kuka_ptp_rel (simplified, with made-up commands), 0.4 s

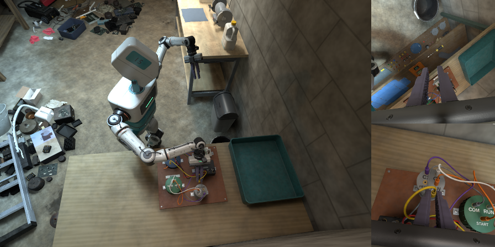R joints 90 25 -86 68 52 -101 98, 649 -298 156, 30 -52 -80, -86 -50 1, 11. L joints 75 103 -38 119 -58 86 122, 354 365 320, 45 -36 -82, 89 18 41, 20. Torso joints 378. Base. Camera 637 -676 1411, -16 49 -86, 92 39 6

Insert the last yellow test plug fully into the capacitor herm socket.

R: PTP_REL {A1 0.13, A2 -3.45, A3 0.10, A4 -9.64, A5 -0.95, A6 3.80, A7 -4.95}
R: GRIP(0.2)
